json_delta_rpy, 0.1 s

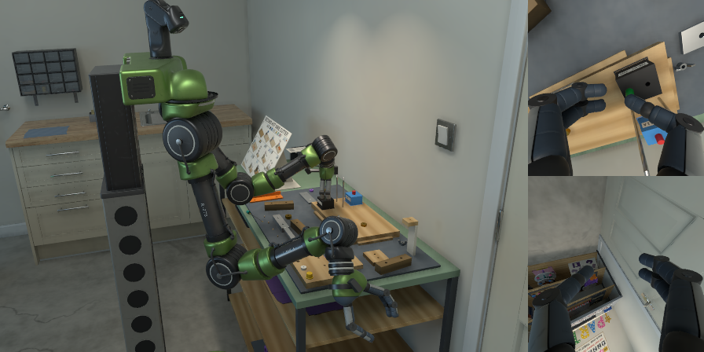R 445 -575 79, 53 -42 -74, 85 32 42, 63, tips 0 -41 145, 12 40 146, -12 40 146. L 619 169 85, 0 0 -100, 49 87 0, 22, tips 0 19 128, 12 -20 130, -12 -20 131. Base. Camera -30 -1375 778, 24 91 -34, 96 -26 -3

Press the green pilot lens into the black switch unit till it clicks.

{"left": {"position": {"x": 0.0, "y": -0.5, "z": -2.7}, "rotation": {"roll": 0.1, "pitch": -0.1, "yaw": 0.0}, "grip": 0.19}}
